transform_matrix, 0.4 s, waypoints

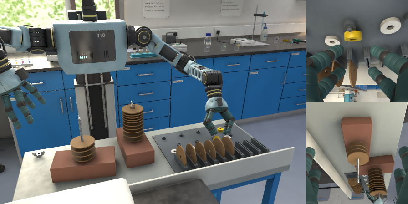R 522 -230 224, 7 37 -93, -99 17 0, 112, tips 19 -66 131, 19 66 131, -19 66 131, -19 -66 131. L 540 422 51, 61 -11 -79, 17 98 0, 35, tips 18 26 131, 19 -26 132, -19 -26 131, -19 25 131. Base. Camera 1255 -89 534, -87 28 -39, 31 95 0
right matrix: -0.156 -0.985 0.067 0.522 -0.913 0.170 0.371 -0.230 -0.377 -0.003 -0.926 0.224; gripper: 0.112; thumb: 0.019 -0.066 0.131; index: 0.019 0.066 0.131; middle: -0.019 0.066 0.131; ring: -0.019 -0.066 0.131
left matrix: -0.775 0.173 0.608 0.540 0.136 0.985 -0.107 0.422 -0.617 0.000 -0.787 0.051; gripper: 0.035; thumb: 0.018 0.026 0.131; index: 0.019 -0.026 0.132; middle: -0.019 -0.026 0.131; ring: -0.019 0.025 0.131
base: 0.000 0.000 0.000

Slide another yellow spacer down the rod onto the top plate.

right matrix: -0.156 -0.985 0.067 0.522 -0.913 0.170 0.370 -0.230 -0.376 -0.003 -0.926 0.224
left matrix: -0.871 0.172 0.461 0.545 0.153 0.985 -0.080 0.418 -0.468 0.001 -0.884 0.048; index: 0.019 -0.026 0.131; middle: -0.019 -0.025 0.131; ring: -0.019 0.026 0.131
